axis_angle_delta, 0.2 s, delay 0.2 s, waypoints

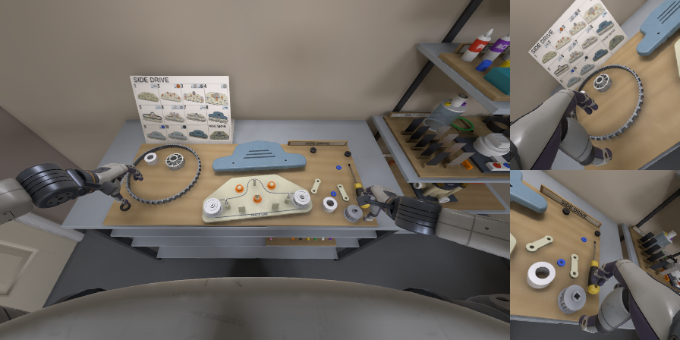R 384 -375 92, 0 -1 -100, 95 -31 1, 63, tips 15 8 124, 24 86 125, 6 86 125, -10 40 66, -22 39 60. L 424 400 150, 1 0 -100, -100 10 -1, 72, tips 15 -4 124, 24 -90 126, 7 -90 126, -10 -40 66, -21 -39 59. Base. Head 0 54. Camera 123 0 676, 58 0 -81, 0 -100 0

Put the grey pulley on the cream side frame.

right position: 0.5 1.5 -0.1; rotation: 0.24 0.24 0.94 2.1; gripper: 6.3; thumb: 0.0 0.0 0.0; index: 0.0 0.0 0.0; middle: 0.0 0.0 0.0; ring: 0.0 0.0 -0.1; little: 0.1 0.0 -0.2
left position: 0.0 0.0 -0.1; rotation: -0.08 0.32 -0.95 0.8; gripper: 7.1; thumb: 0.0 0.0 0.0; index: 0.1 0.0 0.0; middle: 0.0 0.0 -0.1; ring: 0.0 0.0 0.0; little: 0.0 -0.1 -0.1
base: 0.0 0.0 -0.1
head: -0.1 0.0
